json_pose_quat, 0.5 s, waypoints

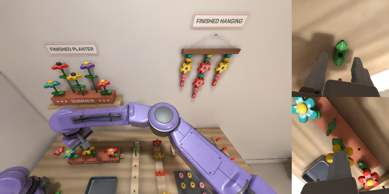R 428 216 166, 5 6 -100, 76 -65 0, 0. L 301 378 41, 0 0 -100, -77 -64 0, 42. Base. Camera 134 -20 643, 78 -18 -60, -22 -97 0
{"right": {"position": [0.428, 0.216, 0.166], "rotation": [0.018, -0.908, -0.417, -0.037], "gripper": 0.000}, "left": {"position": [0.301, 0.378, 0.041], "rotation": [0.000, 0.906, -0.424, 0.002], "gripper": 0.042}, "base": [0.000, 0.000, 0.000]}

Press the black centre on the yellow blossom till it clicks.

{"right": {"position": [0.431, 0.214, 0.172], "rotation": [0.017, -0.908, -0.417, -0.038]}, "left": {"position": [0.302, 0.378, 0.041]}}
